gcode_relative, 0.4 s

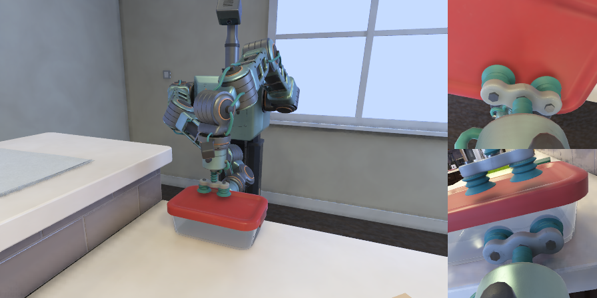R 679 190 29, 100 0 -1, 0 -100 0, 0. L 706 198 76, 0 -1 -100, 0 -100 1, 40. Camera 1228 422 331, -90 -35 -26, -36 93 1

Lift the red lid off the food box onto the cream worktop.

T2 G91 G1 X-0.1 Y0.3 Z-5.3 A0.0 B0.0 C0.0 S0.0
